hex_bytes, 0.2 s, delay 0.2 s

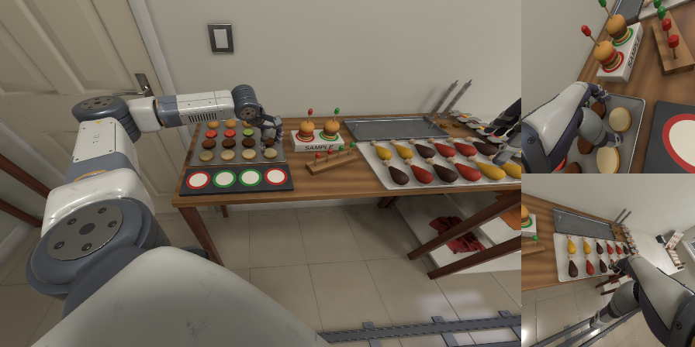R 459 212 280, 0 100 0, 61 0 79, 96, tips 15 -12 123, 21 106 124, 4 106 125, -13 107 122, -28 104 102. L 37 421 543, 0 100 0, -66 0 -75, 71, tips 15 -4 124, 23 -89 125, 6 -91 125, -10 -40 66, -21 -39 59. Base. Head 38 47. Camera 476, 0 73 68, 100 0 0

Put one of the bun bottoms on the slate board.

80080080080080080000080080080080080080080080080080080080080080080080080080E800800800417800800800800800800800800800800800800800800800800800800800800
